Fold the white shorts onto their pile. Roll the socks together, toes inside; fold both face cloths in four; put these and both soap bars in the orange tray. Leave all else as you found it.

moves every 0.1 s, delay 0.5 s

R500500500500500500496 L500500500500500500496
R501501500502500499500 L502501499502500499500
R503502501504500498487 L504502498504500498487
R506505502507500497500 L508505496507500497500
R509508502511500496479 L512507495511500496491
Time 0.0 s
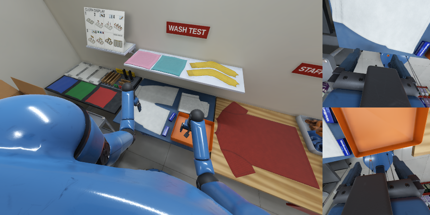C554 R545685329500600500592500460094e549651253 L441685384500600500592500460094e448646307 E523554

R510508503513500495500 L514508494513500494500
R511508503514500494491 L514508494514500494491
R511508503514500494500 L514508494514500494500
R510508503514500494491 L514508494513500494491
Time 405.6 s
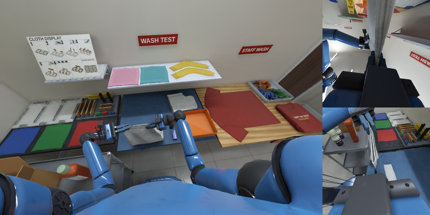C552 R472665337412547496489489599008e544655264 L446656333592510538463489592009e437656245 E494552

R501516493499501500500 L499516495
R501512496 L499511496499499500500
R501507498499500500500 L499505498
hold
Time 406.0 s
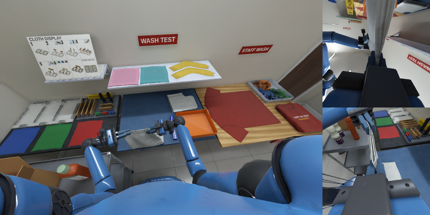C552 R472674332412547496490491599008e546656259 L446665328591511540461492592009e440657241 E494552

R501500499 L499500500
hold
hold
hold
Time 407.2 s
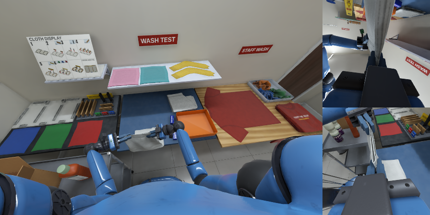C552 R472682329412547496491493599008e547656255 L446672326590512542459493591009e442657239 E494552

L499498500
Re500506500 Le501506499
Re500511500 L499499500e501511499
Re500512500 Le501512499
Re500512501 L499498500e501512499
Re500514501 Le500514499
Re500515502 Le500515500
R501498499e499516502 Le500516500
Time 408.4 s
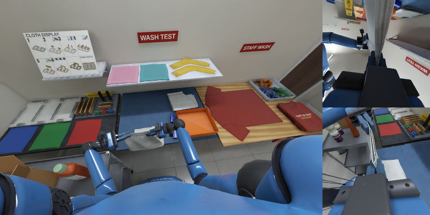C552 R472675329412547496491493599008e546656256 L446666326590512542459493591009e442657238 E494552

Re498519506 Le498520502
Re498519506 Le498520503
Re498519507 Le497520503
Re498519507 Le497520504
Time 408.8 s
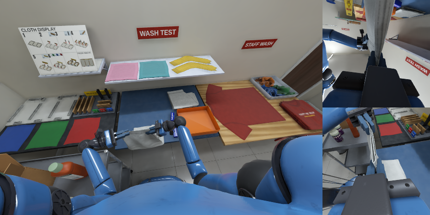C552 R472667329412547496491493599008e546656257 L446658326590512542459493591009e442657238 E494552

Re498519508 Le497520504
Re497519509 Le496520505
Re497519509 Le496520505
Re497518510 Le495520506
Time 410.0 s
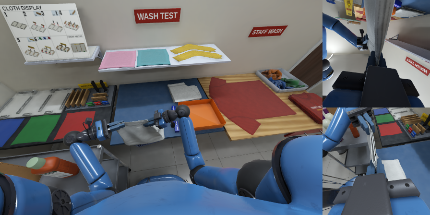C552 R472640329412547496491493599008e543655267 L446631326590512542459493591009e437656244 E494552

Re498507506 Le496508504
Re499506505 L499500500e497507503
Le498505502
R501500499
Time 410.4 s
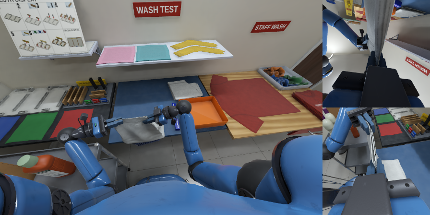C552 R472632329412547496491493599008e542654272 L446622326590512542459493591009e435656247 E494552

hold
hold
hold
hold
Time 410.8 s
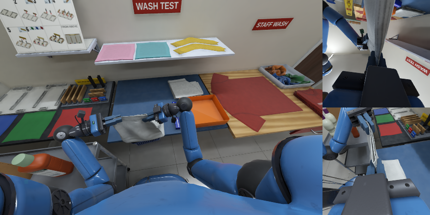C552 R472627329412547496491493599008e541653275 L446618326590512542459493591009e433656249 E494552

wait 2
R501505500497501500500 L499504501497499500500
R501511501494503500500 L498510503494498499500
R500516502491505500500 L498515505491498499500
R500520504488506500500 L497519507488498499500
R500521505486506500500 L497521510486497498500
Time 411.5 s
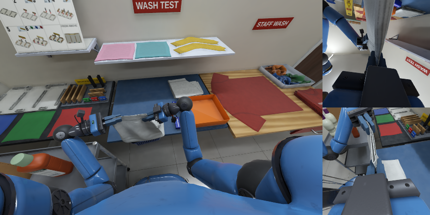C552 R472627329412547496491493599008e541653275 L446617326590512542459493591009e433656250 E494552

R500522506486506500500 L497521512486497498500
R500520508486506500500 L496520513486498499500
R499518510486505499500 L496519515486498499500
R499517512486504499500 L496518517487498498500
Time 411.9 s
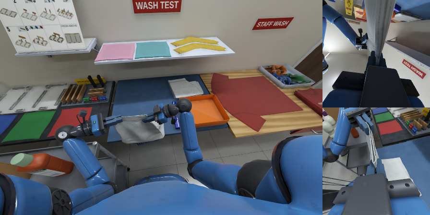C552 R472631330412547496496501600008e541653273 L445621327590515542458501591009e433656249 E494552

R500516514486504499500 L497517518487498498500
R500516515486504499500 L497517518486498499500
R500515515486503499500 L496516519486499499500
R500515515487503499500 L496516518486499499500
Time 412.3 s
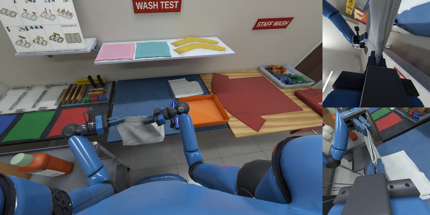C552 R471640333411545494504522597008e542654270 L444630332589521541455521587009e433656251 E494552

R500516515487504499500 L496517518487498499500
R500516514487504498500 L496518517488497499500
R500516513488504498500 L496518516489497499500
R500516513489504498500 L496518516489498498500
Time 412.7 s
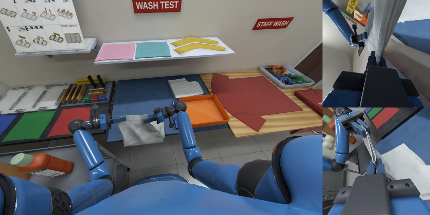C552 R470647339411545489510542590008e542653274 L444638340589527538454539580009e431655256 E494552

R500516513489504498500 L496518516489498498500
R499516514489504498500 L495518516489497499500
R500516514489504498500 L496518516489497499500
R500516513489504498500 L496519516489497499500
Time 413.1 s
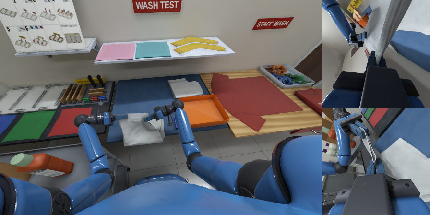C552 R469654345411544484515558580008e540651280 L443646348589531534454555570009e428653262 E494552

R500516513489504498500 L496519516490497499500
R500516514489504498500 L496519515490497499500
R500516514490504498500 L496518515490497499500
R501517514491505498500 L496518516490497499500
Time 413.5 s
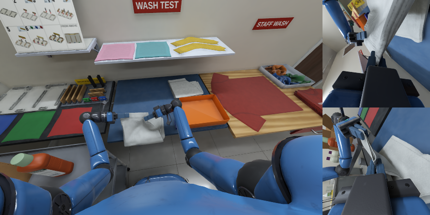C552 R468661351412543482520570568008e539649285 L441655355589534531454567558009e426651268 E494552

R501517514491505498500 L496519516491497500500
R501516513492504498500 L496518515492496500500
R501514512493504498500 L496516513493496500500
R501511510494504498500 L496513510495497500500
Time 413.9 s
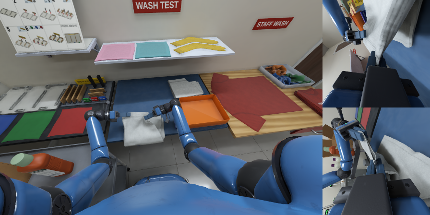C552 R467668357412542479525580554008e538646291 L441663362588537529454576545009e424648274 E494552

R502509508496503498500 L497509507496498501500
L497504504
R502501501499501500500
L498499501500499500500
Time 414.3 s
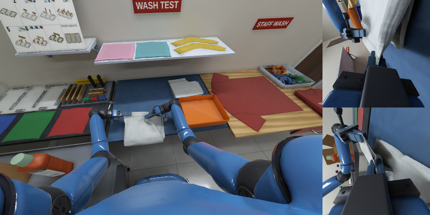C552 R467675362412542478530586542008e537642298 L440672369588539527453582533009e422645281 E494552

R503500501
hold
hold
hold
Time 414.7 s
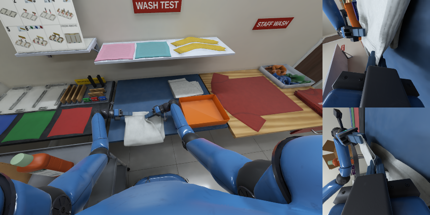C552 R466679366412542479533587536008e536640301 L439676372587541527453584527009e421643284 E494552

R502499500500501499508
R502498500
R502498500500500500516
R501498500
hold
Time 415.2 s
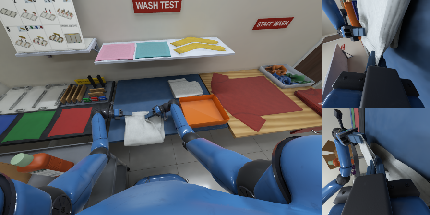C552 R466679366412542479533588535008e536640302 L439676372587541527453584526009e421643284 E494552

R500499500
hold
hold
R506496502
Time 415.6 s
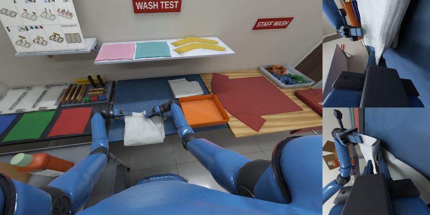C552 R467679366412542479534587535024e536640302 L439676372587541527452584526009e421642284 E494552

R513493504
R520489505
R524486505500501501506
R525483503500503501500
R526481500500505502515
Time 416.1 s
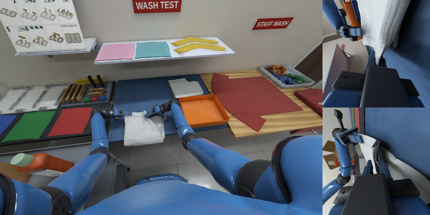C552 R467678366412542479534587535024e536640302 L439676372587541527452584526009e421642284 E494552

R526478495500509503500
R525476489499511503514
R524476483499512503500
R522478479499513504509
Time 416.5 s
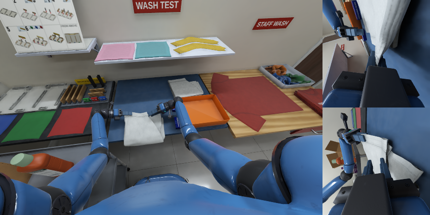C552 R476673368411542480533588534024e540640302 L439676372587541527452584526009e421642284 E494552

R517485477499512504500
R513491477499512504507
R510496475499512505500
R508499472500512506507
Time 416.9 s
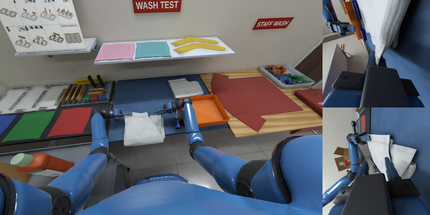C552 R488663365408538493535589529049e545647292 L439676372587541527452584526009e421642284 E494552

R508500469500512506500
R508500466499512506507
R508501465499512506500
R507502464499512506507
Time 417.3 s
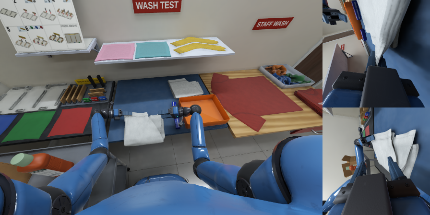C552 R495657355406533511535591521065e548654273 L439676372587541527452584526009e421642284 E494552

R507503465499512506500
R507504467500512506507
R505504471500512506500
R504505474499512506500
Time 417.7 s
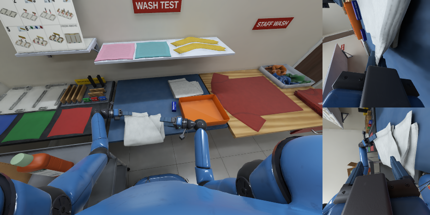C552 R499657341408525529530594514079e548657249 L439676372587541527452584526009e420642284 E494552

R500509476499510507500
R496514478499508509500
R492520480499508510500
R489526481498508509500
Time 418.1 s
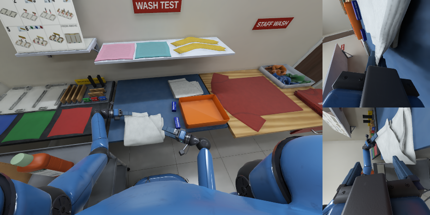C552 R502659326413517546524597508093e545652222 L439676372587541527452584526009e421642284 E494552

R490527486498506508500
R492525492499505507500
R493525496499505505500
R495528498
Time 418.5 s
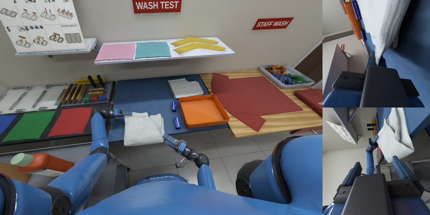C552 R501663315419508558512599504093e546644204 L439676372587541527452584526009e421642284 E494552

R497526501
R498520503
R499514502
hold
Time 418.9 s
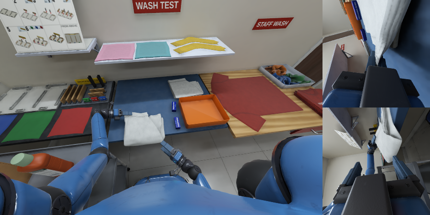C552 R497675310425500566501600501093e562641202 L439676372587541527452584526009e420642284 E494552

R500501500
hold
hold
R498501501501500500500
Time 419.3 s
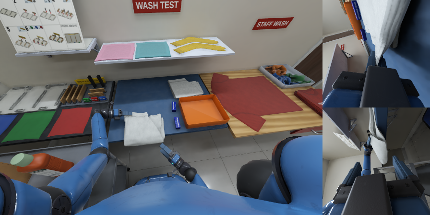C552 R496685310426500567500600501093e566644208 L439676372587541527452584526009e421642284 E494552

R497503502503500501500
R495505504505500501500
R493505505507500501500
R491505506508500501500
R490504508508500500500
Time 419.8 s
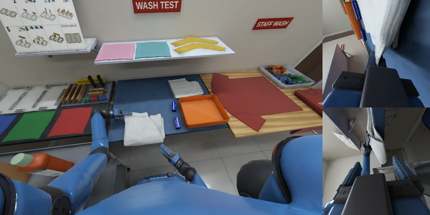C552 R495687310426500567500600501093e566645209 L439676372587541527452584526009e421642284 E494552

R489502508508500500500
R489501508508500501500
R489500509506500501500
R488499510503500500500
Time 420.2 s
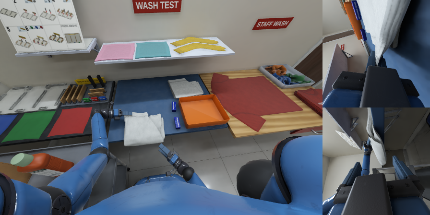C552 R493689312426494566499600508093e566647214 L439676372587541527452584526009e421642284 E494552

R487498511
R487497511500500500500
R487495511
R488495511
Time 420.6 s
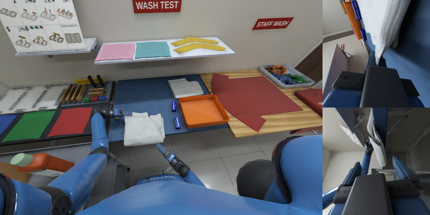C552 R489690315426485565498598521093e564651222 L439676372587541527452584526009e421642284 E494552

R490495509
R493496506
R496497503
hold
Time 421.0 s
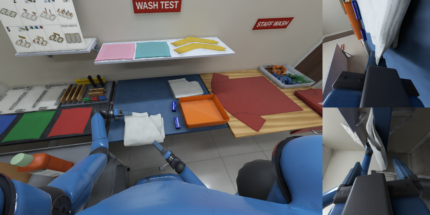C552 R483689320426482565498597524093e563653228 L439676372587541527452584526009e421642284 E494552

hold
hold
hold
R500501500
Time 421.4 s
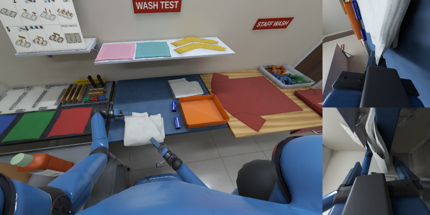C552 R479687324426482565498597524093e561654232 L439676372587541527452584526009e421642284 E494552

hold
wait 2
R500500500499500500489
R500500500498500500477
R500500500498500499500
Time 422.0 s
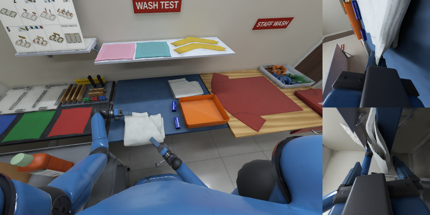C552 R478687325426483565498597523093e561654232 L439676372587541527452584526009e421642284 E494552

R501500500498500499465
R501499500497500500500
R500499500497500500481
R500500500498500500500
R500500500498500500488
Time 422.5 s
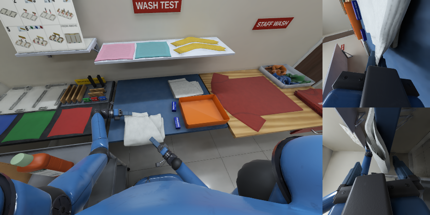C552 R478687325426483565498598522093e561654232 L439676372587541527452584526009e421642284 E494552

R500499500497500500500
hold
R500500500499500499500
hold
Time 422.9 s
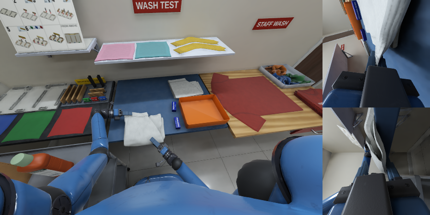C552 R478687325426487566498598518046e562653231 L439676372587541527452584526009e421642284 E494552

hold
hold
hold
hold
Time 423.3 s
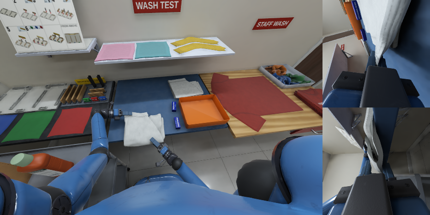C552 R478687325426489566499599515034e563653230 L439676372587541527452584526009e421642284 E494552

R499500501497500500500
R498499503495500500497
R498499503494500500500
R499499503494500500500
R498499503494500500500
R498499504494500499500
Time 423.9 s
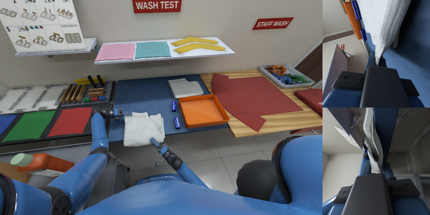C552 R478687325426490566499599514034e563653230 L439676372587541527452584526009e421642284 E494552

hold
R500500500499500500500
R500500500
hold
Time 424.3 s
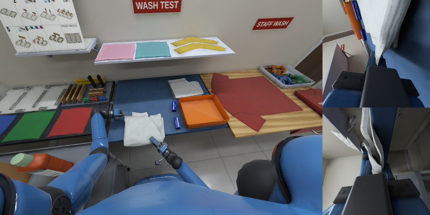C552 R477687326426496567499600505031e563653230 L439676372587541527452584526009e421642284 E494552

R500499500500500500469
hold
hold
hold
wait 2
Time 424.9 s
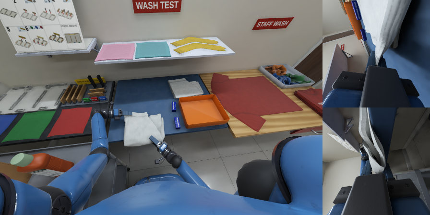C552 R477687327426500567500600500031e563653229 L439676372587541527452584526009e421642284 E494552

hold
hold
hold
hold
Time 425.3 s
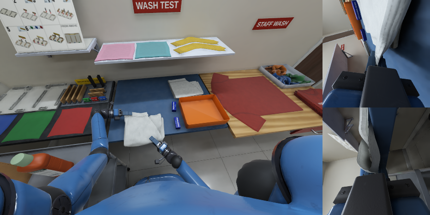C552 R477687327426500567500600500015e563653229 L439676372587541527452584526009e421642284 E494552

L500500500499500500510
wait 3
L500500499500500500506
hold
hold
L499499500
L495497499
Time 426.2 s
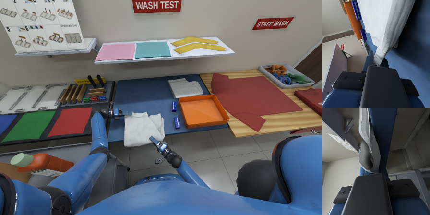C552 R477687327426500567500600500015e563653229 L439676372587541527452584526019e420642284 E494552

L483492495
L472486491500500500503
L467482489
L471481490502500500504
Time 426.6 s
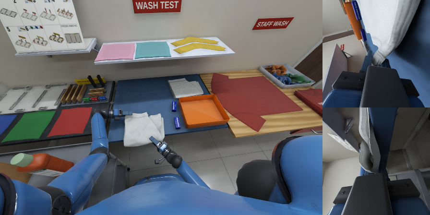C552 R477687327426500567500600500015e563653229 L439676372587541527452584526025e421642284 E494552

L484482493507502503500
L495484495512503505500
L500485496515503505500
L501485496516504506500
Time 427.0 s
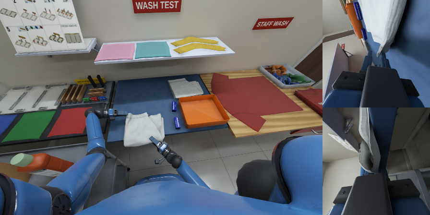C552 R477687327425500567500600500015e563653229 L430672369587541527452584526025e418642284 E494552

L500485496517504506500
L500486496517504506504
L500487497516503506500
L501487497516503505505
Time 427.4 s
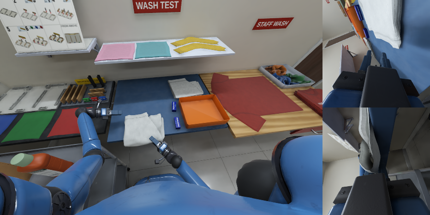C552 R477687327426500567500600500015e563653229 L423664367586542530449577538029e415642281 E494552

L501488497516504505500
L500489497516504506500
L500490496516504506500
L501492496516504506503
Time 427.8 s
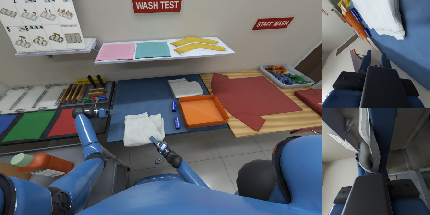C552 R477687327426500567500600500015e563653229 L424658365584541536445559559029e417645278 E494552

L501493496516503506500
L500495496516503506500
L500497495516502507500
L500499495515501509503
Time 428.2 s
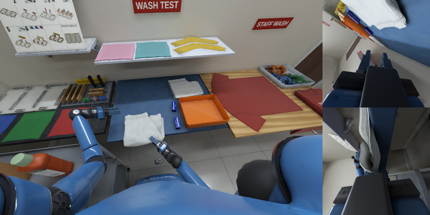C552 R477687327426500567500600500015e563653229 L424653364582539542445538574034e418647274 E494552

L501500495514500510500
L501500494513498511500
L502500494513497511500
L503500494513498511504
